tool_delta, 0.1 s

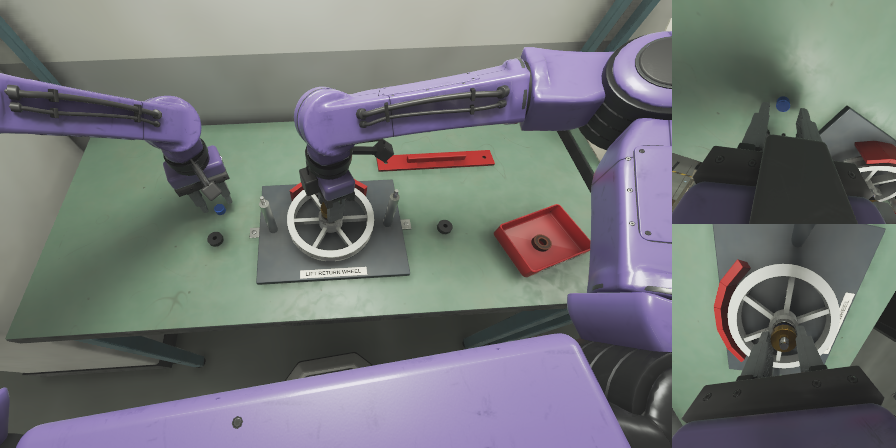R -11 505 319, 0 100 0, 40 0 -92, 34. L -253 553 364, 0 100 0, 90 0 44, 40. Base. Head -9 61. Camera 597, 0 87 48, 100 0 0

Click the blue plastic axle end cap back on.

R499499501500500576466 L500499500 B500500500
